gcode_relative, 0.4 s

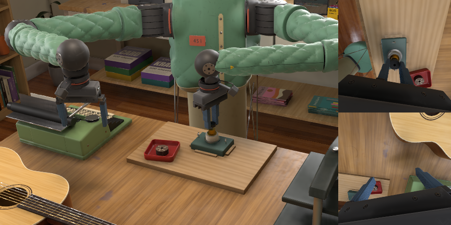R 833 -306 232, 0 0 -100, 0 -100 0, 110. L 620 40 111, 0 0 -100, 78 -63 0, 25. Camera 2103 183 949, -87 -16 -47, -15 99 -7

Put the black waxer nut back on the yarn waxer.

T2 G91 G1 X0.0 Y-0.1 Z0.0 A0.1 B0.0 C-47.8 S0.4
